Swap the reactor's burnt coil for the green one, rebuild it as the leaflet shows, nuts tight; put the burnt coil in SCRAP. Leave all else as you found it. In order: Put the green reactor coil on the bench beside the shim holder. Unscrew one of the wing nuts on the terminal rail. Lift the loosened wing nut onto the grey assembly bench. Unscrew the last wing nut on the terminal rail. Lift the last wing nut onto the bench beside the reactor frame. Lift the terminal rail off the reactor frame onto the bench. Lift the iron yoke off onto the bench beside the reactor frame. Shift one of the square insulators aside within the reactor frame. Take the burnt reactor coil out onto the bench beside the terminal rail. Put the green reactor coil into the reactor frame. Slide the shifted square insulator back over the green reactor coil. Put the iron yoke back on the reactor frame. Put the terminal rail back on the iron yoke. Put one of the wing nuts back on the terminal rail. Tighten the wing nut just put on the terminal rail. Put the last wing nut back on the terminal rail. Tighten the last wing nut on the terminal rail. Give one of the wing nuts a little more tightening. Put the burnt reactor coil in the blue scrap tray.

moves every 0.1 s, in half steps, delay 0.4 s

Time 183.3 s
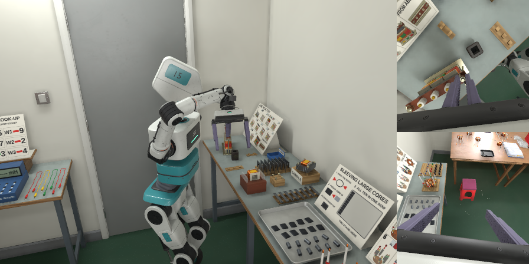C523 R533650561506577436400500491128e468606560 L546727774500600500459500409015e472651786

L500500500500550500500
L500498500500520500500
hold
hold
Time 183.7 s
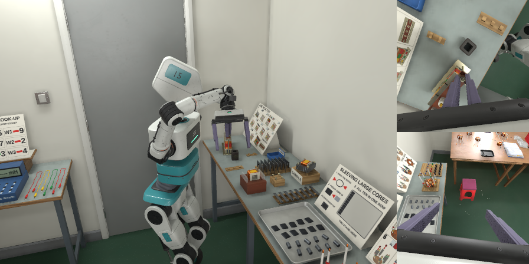C523 R533650561506577436400500491128e468606560 L546727774500600500427500431015e472651787

hold
hold
hold
hold
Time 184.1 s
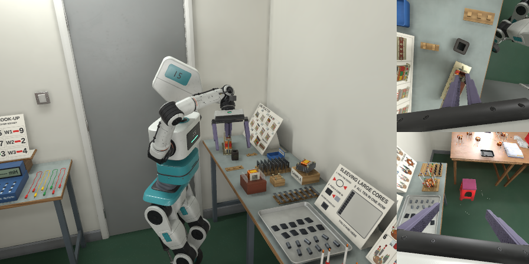C523 R533650561506577436400500491128e468606560 L546727774500600500414500448015e472652787

L500496500500476500517e498504501
L500496500500452500500
L500498500500462500500
hold
L500500500
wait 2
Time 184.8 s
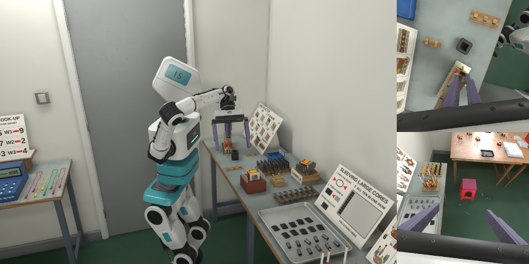C523 R533650561506577436400500491128e468606560 L546727774500600500425500434025e472652787

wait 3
L500502500
hold
L500502500
hold
hold
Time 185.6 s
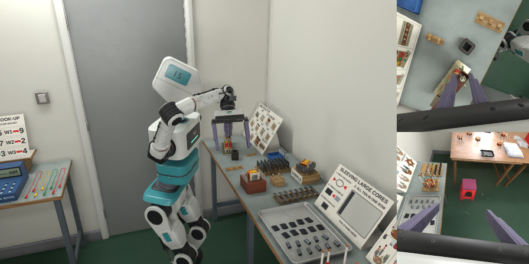C523 R533650561506577436400500491128e468606560 L546727774500600500429500430032e472652787

L500468500
L501438497500502500504
L504430490500510500500
L509442479500522500514
L516490466498540501500
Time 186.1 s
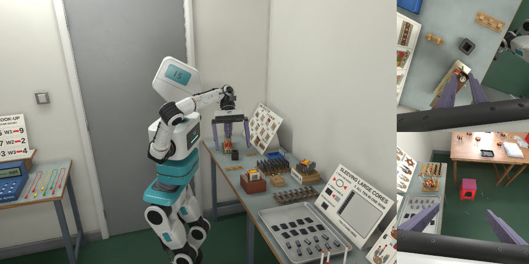C523 R533650561506577436400500491128e468606560 L546727774500600500429500430032e472652787

L521542455498552501522
L522576453500554500500
L521588455500552500524
L520592458500548500500
